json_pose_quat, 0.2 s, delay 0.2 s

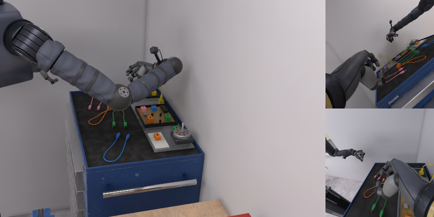R 489 -212 204, -66 45 -60, 48 87 13, 11, tips 17 28 106, 18 65 108, 6 44 74, -10 40 66, -22 39 59. L 367 114 122, 50 -55 -67, -45 50 -74, 8, tips 17 -30 106, 18 -64 108, 6 -43 74, -10 -40 66, -21 -39 60. Base. Camera -522 -1375 841, 65 61 -45, 70 -71 6
{"right": {"position": [0.489, -0.212, 0.204], "rotation": [0.415, -0.197, -0.873, -0.167], "gripper": 0.011, "thumb": [0.017, 0.028, 0.106], "index": [0.018, 0.065, 0.108], "middle": [0.006, 0.044, 0.074], "ring": [-0.010, 0.040, 0.066], "little": [-0.022, 0.039, 0.059]}, "left": {"position": [0.367, 0.114, 0.122], "rotation": [0.148, -0.327, 0.853, -0.378], "gripper": 0.008, "thumb": [0.017, -0.030, 0.106], "index": [0.018, -0.064, 0.108], "middle": [0.006, -0.043, 0.074], "ring": [-0.010, -0.040, 0.066], "little": [-0.021, -0.039, 0.060]}, "base": [0.000, 0.000, 0.000]}

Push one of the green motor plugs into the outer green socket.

{"right": {"position": [0.481, -0.215, 0.159], "rotation": [0.373, -0.011, -0.927, -0.048], "index": [0.017, 0.066, 0.107], "ring": [-0.010, 0.040, 0.067], "little": [-0.021, 0.040, 0.060]}, "left": {"position": [0.367, 0.114, 0.123], "gripper": 0.009, "thumb": [0.017, -0.030, 0.107], "index": [0.017, -0.064, 0.108]}}
